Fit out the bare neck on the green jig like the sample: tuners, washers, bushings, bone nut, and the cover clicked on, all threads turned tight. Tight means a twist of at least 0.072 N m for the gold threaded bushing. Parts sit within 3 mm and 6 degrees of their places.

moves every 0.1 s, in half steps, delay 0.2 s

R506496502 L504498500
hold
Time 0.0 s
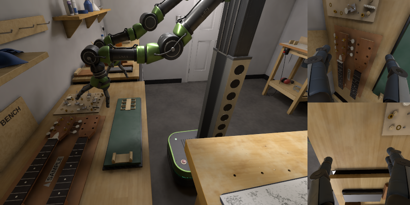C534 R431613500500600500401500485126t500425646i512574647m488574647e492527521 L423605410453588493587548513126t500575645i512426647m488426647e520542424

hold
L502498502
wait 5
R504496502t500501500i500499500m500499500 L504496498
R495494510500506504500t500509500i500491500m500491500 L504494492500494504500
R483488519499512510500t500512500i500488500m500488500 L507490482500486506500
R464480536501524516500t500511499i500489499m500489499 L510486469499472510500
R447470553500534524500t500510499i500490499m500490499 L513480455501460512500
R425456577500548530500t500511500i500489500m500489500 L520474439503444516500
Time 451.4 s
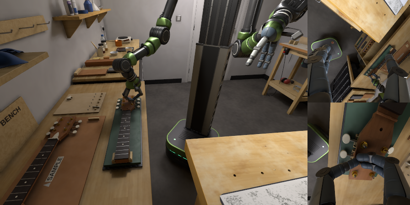C534 R466627443486599497404485475000t500492629i512504628m488512632e509546505 L601553393477596483423471443126t500575645i512426647m488426647e631561478

R492500507498650500500
R494500508498650500500
R493500510498650500500
R495500510498648500500
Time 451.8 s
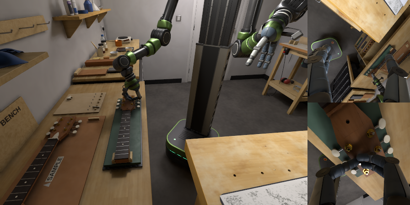C534 R464627443487599509416485552000t500492628i512504628m488512632e512550512 L601553393477596483423471443126t500575645i512426647m488426647e631561478

R497500512496646500500
R499502512496640502500
R501500510496622502500
R501500508498598502500t500504498m500493495
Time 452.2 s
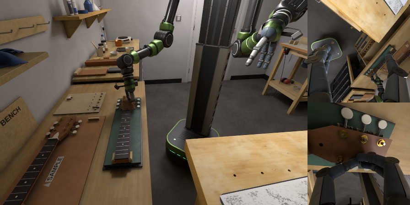C534 R463627445497599515479485597000t500492629i512504628m488511632e517554518 L601553393477596483423471443126t500575645i512426647m488426647e631561478

R502500506498562502500t500501500m500498499
R502500504498528500500t500499500i500501500m500501500
R502498502500480500500t500498500i500503500m500503500
R502496500500438500500t500497499i500504500m500504500
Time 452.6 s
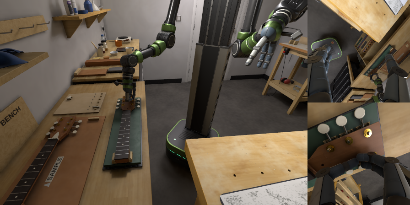C534 R464627445503599514521486597000t500491629i512504628m488511632e520555520 L601553394477596483423471443126t500575645i512426647m488426647e631561478

R502496498500396500500t500496500i500505500m500505500
R502498496500366500500m500502500
R504498492498350500500t500497500i500504501
R504498492498342500500
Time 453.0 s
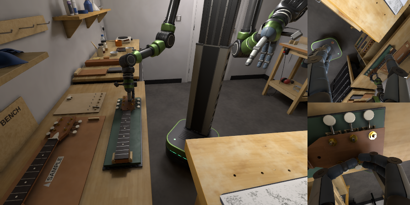C534 R464627445498599515487485598007t500487629i512508628m488516632e519554519 L601553393477596483423471443126t500575645i512426647m488426647e631561478

R506496492498340498500t500499500
R508496495498340498500m500499500
R510496497500340498500i500502501m500499499
R512498499500340498500t500500501m500499499
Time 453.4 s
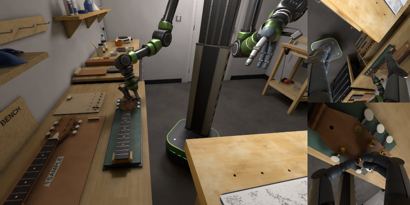C534 R464627444487599508417485554011t500485629i512511629m488516632e513551514 L601553393477596483423471443126t500575645i512426647m488426647e631561478

R512498501500340498500i500502501m500499499
R512498505502342496500i500501501
R510498507502342498500i500501501
R510498507502342498500
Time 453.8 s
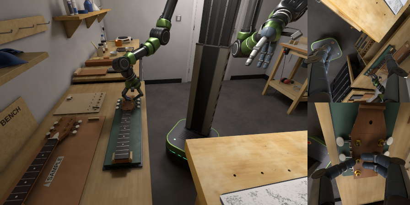C534 R465627443486599494409485461011t500485630i512513630m488515631e509546505 L601553393477596483423471443126t500575645i512426647m488426647e631561478

R507498508502340498500
R505496508502340498500
R503498512502340500500
R503498512502340500500
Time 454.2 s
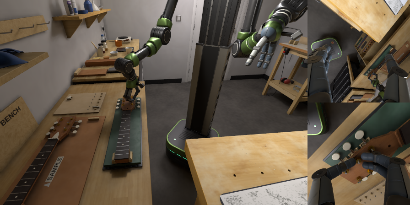C534 R466627444496599486471485406012t500485630i512514630m488515631e512546504 L601553393477596483423471443126t500575645i512426647m488426647e631561478

R501498514502340500500
R499498512502340502500
R495498512502340502500
R493498510502340502500
